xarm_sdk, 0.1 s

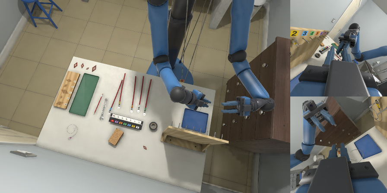R 576 16 1177, 12 81 -58, 68 -49 -55, 15. L 617 91 1211, -1 -100 0, -87 1 49, 28. Base. Camera 787 -345 2101, -29 3 -96, 10 99 0
right.set_servo_cartesian([575.8, 15.6, 1177.4, -136.7, -37.3, 24.6])
right.set_gripper_position(138)
left.set_servo_cartesian([617.1, 90.7, 1211.1, 90.1, -60.7, -0.9])
left.set_gripper_position(251)
base.move(0.0, 0.0, 0.0)

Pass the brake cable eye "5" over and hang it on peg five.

right.set_servo_cartesian([589.0, 4.0, 1219.0, -131.4, -43.8, 26.6])
right.set_gripper_position(83)
left.set_servo_cartesian([608.5, 76.6, 1221.1, 84.3, -59.4, -0.8])
base.move(0.0, 0.2, 0.0)
